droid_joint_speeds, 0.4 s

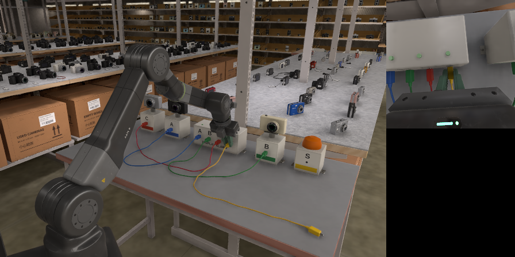R joints -29 51 61 0 42 -1, 721 288 56, 38 21 -90, 49 -87 0, 13. Torso joints 403. Base. Camera 41 -687 570, 43 83 -35, 89 -46 0

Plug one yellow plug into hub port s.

[0.00, 0.00, -0.01, 0.00, 0.01, 0.00, 0.72, 0.000, -0.002, -0.001, 0.000]
